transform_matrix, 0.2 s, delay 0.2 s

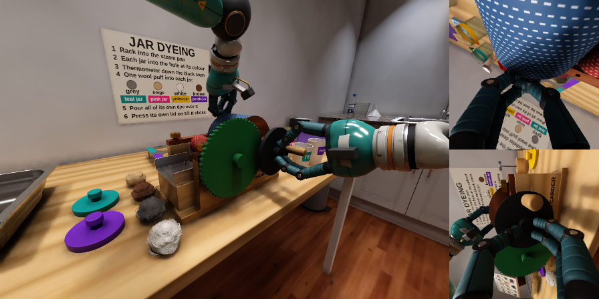R 525 -126 982, 77 59 -26, -20 -16 -97, 16, tips 0 -12 144, 12 23 146, -12 19 146. L 677 13 1044, 66 9 -75, -58 69 -43, 0, tips 0 -10 138, 12 -3 146, -12 8 142. Base. Head 0 17. Camera 201 0 1083, 96 0 -30, 0 -100 0
right matrix: 0.611 -0.201 0.765 0.525 -0.791 -0.157 0.591 -0.126 0.002 -0.967 -0.255 0.982; gripper: 0.016; thumb: 0.000 -0.012 0.144; index: 0.012 0.023 0.146; middle: -0.012 0.019 0.146
left matrix: -0.473 -0.583 0.661 0.677 -0.719 0.689 0.092 0.013 -0.509 -0.431 -0.745 1.044; gripper: 0.000; thumb: 0.000 -0.010 0.138; index: 0.012 -0.003 0.146; middle: -0.012 0.008 0.142
base: 0.000 0.000 0.000
head: -0.001 0.300

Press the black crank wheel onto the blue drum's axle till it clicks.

right matrix: 0.613 -0.194 0.766 0.520 -0.790 -0.146 0.596 -0.130 -0.003 -0.970 -0.243 0.982; gripper: 0.000; thumb: 0.000 0.009 0.134; index: 0.012 0.003 0.140; middle: -0.012 0.002 0.140
left matrix: -0.489 -0.571 0.659 0.679 -0.705 0.704 0.087 0.014 -0.513 -0.422 -0.747 1.042; thumb: 0.000 0.005 0.145; index: 0.012 -0.005 0.147; middle: -0.012 -0.004 0.147
